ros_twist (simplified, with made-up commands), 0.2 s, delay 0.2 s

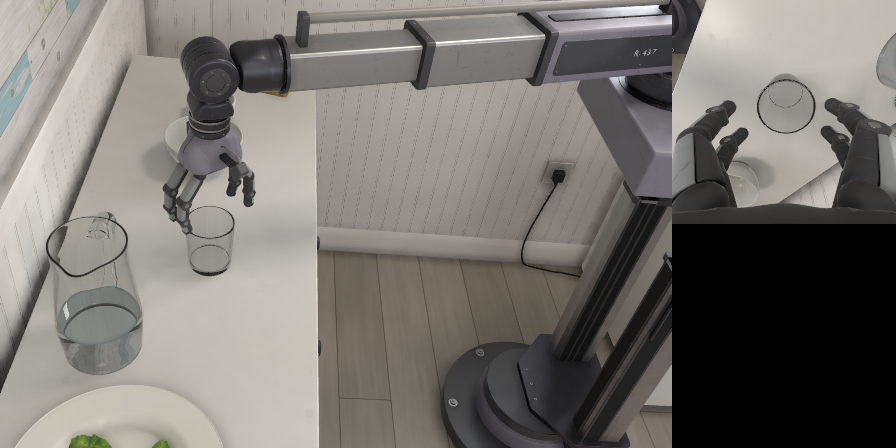R 859 272 120, 0 0 -100, 76 65 0, 100, tips 19 -62 148, 18 54 148, -18 54 148, -18 -54 147. Camera 763 1139 857, -9 -75 -65, -99 3 11

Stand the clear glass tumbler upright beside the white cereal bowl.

twist: {linear: {x: 0.000, y: 0.000, z: 0.000}, angular: {x: 0.00, y: 0.00, z: 0.00}}
gripper: {position: 0.101}
thumb: {thumb_x: 0.000, thumb_y: -0.006, thumb_z: -0.008}
index: {index_x: 0.000, index_y: 0.038, index_z: -0.005}
middle: {middle_x: 0.000, middle_y: 0.038, middle_z: -0.005}
ring: {ring_x: 0.000, ring_y: -0.039, ring_z: -0.005}
